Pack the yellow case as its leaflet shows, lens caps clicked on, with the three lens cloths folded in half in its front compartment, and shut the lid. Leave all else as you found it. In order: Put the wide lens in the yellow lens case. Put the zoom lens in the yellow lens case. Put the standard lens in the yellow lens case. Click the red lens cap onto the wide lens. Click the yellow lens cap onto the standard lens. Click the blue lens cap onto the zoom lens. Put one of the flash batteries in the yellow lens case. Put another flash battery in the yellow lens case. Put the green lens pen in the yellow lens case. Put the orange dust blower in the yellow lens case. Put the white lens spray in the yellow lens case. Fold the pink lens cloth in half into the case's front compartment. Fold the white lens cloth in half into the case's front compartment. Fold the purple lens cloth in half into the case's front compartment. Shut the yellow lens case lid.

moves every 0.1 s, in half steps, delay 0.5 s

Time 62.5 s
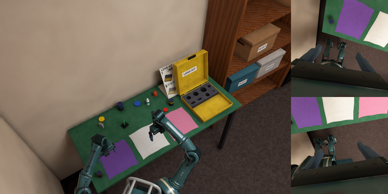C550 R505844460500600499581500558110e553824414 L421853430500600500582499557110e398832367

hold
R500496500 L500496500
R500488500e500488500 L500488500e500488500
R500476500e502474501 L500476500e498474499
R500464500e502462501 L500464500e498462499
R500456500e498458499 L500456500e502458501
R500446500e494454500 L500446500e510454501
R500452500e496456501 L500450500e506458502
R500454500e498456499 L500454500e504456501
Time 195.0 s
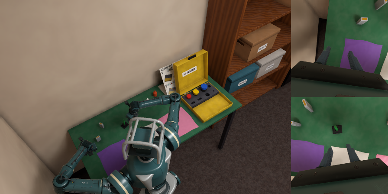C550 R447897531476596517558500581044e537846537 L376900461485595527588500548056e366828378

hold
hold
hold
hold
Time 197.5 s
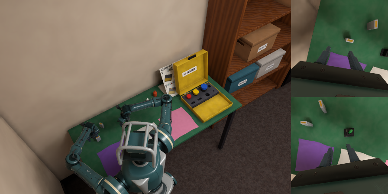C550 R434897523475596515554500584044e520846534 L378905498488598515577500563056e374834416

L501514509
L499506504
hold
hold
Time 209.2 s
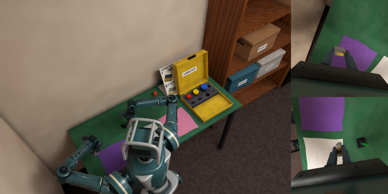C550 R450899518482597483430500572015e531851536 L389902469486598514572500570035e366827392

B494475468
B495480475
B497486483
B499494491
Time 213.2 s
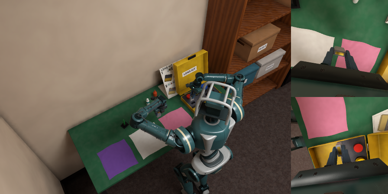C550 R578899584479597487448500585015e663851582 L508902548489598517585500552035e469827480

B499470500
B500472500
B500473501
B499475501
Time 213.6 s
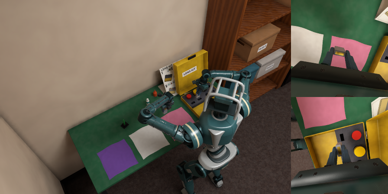C550 R592899592479597487448500585015e676851590 L521902556489598517585500552035e482827488

B499477500
B500480499
B500482500
B500485500
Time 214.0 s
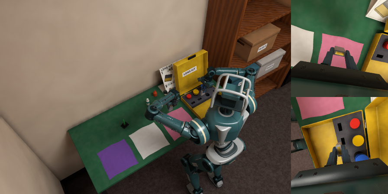C550 R603899598479597487448500585015e688851597 L533902563489598517585500552035e494827495

B500487500
B500489500
B499491500
B499494500
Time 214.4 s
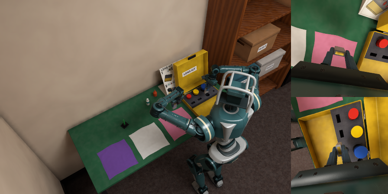C550 R611899603479597487448500585015e697851602 L541902568489598517585500552035e503827500

B500496500
hold
hold
hold
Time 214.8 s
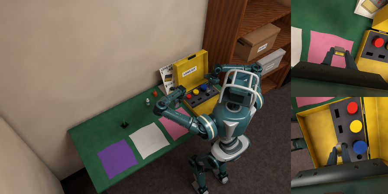C550 R616900606479597487448500585015e702851605 L546902571489598517585500552035e508827503

R494502498
R485508495
R468520489
R451530484500502500500
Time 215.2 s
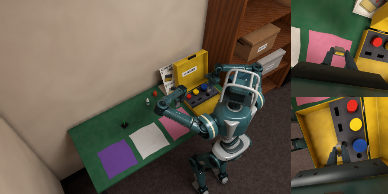C550 R617900607479597487448500585015e703851606 L547902571489598517585500552035e510827504

R441538480
R439542480502502501500
R451542482
R465538486
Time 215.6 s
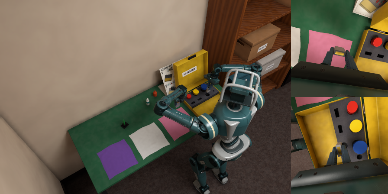C550 R615901606479597487448500585015e702851606 L547902571489598517585500552035e509827504

R476534490
R485530495
R492520497
R496510499
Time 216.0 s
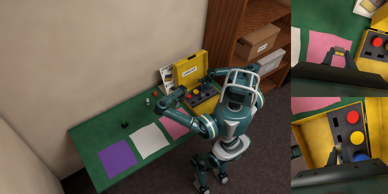C550 R602909602479597487449500586015e690855609 L547902571489598517585500552035e509827504

hold
hold
R501500498
hold
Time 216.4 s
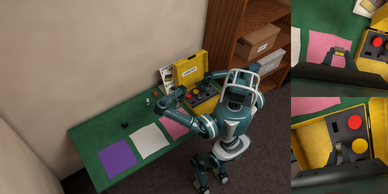C550 R597917600479597488449500586015e685859609 L547902571489598517585500552035e509827504

hold
R502500501
R504500501
hold
R503500499
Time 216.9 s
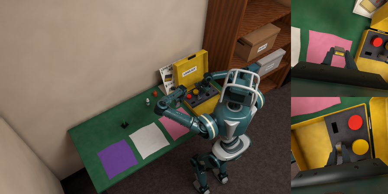C550 R597917600479597488449500586015e684860609 L547902571489598517585500552035e509827504

R503500499500498500500
hold
hold
hold
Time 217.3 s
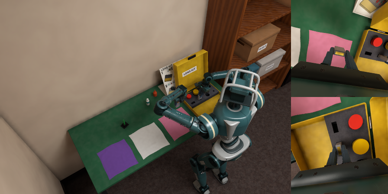C550 R598917600479597488449500586015e684860609 L547902571489598517585500552035e509827504

R498502499
R498508499
R500512500
R500514500
R500518500e500500500
R500522500
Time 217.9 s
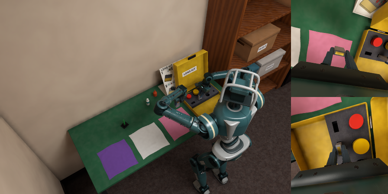C550 R598917600479597488448500586015e685860609 L547902571489598517585500552035e509827504

R500522500
R500520500
R502514501
hold
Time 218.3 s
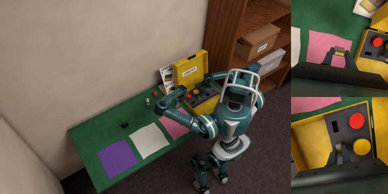C550 R598920600479597488448500586015e685861609 L547902571489598517585500552035e509827504

hold
hold
hold
hold
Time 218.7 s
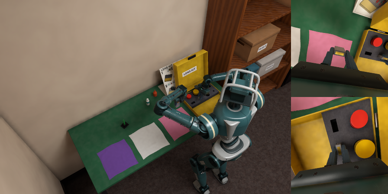C550 R598924600479597487448500586015e684862609 L547902571489598517585500552035e509827504

R500500500500500500510
R500500500500500500508
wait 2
R500500500500500500509
hold
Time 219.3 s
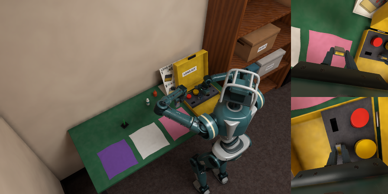C550 R598925600479597488448500586015e684863609 L547902571489598517585500552035e509827504

hold
hold
hold
hold
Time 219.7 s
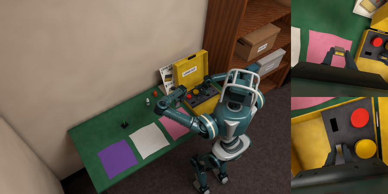C550 R598925600479597488448500586023e684863609 L547902571489598517585500552035e509827504

R500496500 L507500504
R502488501 L516502509
R503474503 L536504518
R507464504 L554506528
R511456506 L566506537500498500500
R516456509500500500510 L573508541e545498568
R527462515 L577510542
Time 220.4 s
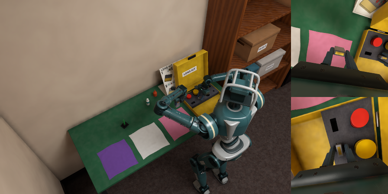C550 R598925600479597488448500586032e684862609 L547902572489598517585500552035e510827504

R536470518500500500515 L575512540
R541476522 L571516539502500501500
R543478523500500500510 L568520537
R546478521 L554526528
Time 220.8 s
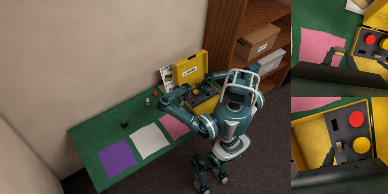C550 R599918600479597488448499586032e686859609 L558903577489598516585500553035e515827515

R545480523498500499510 L537530521500500500500e534514530
R541482522 L519532513
R536484518 L508530509
R525488513 L503522505
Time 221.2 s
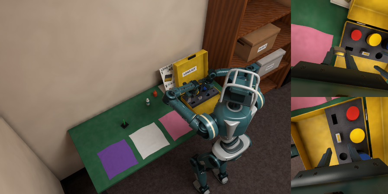C550 R607911604478597488448499586051e694856608 L574906586489598517585500553035e527829529

R513494506 L500512500
R505498504
L500502500
R500500500
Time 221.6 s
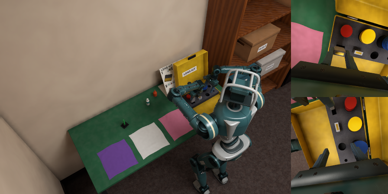C550 R616906609478597487448500586070e702854606 L583912591489598516585501553035e535833536

hold
hold
L500500500
L502502501
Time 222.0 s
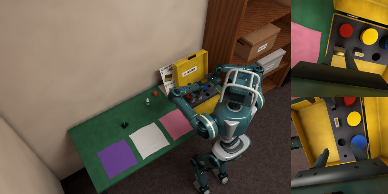C550 R620905611478597487448500586070e706853605 L584916591489598517585500553035e535835537

L504504501
L504506501
hold
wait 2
L500500500
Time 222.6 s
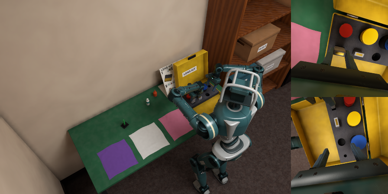C550 R620905611479597487448500586070e706853605 L584916591489598517585500553035e535835537

L500504500
L500508500
L500510500
L500514500
L500520500
L500524500
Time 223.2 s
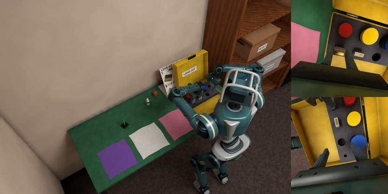C550 R620905611479597487448500586070e706853605 L584917591489598517585500553035e536835538

L500524500
L500518500
L500512500
L500506500
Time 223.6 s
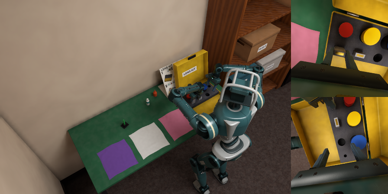C550 R620905611479597487448500586070e706853605 L584919591489598517585500553035e536837538

hold
hold
hold
hold
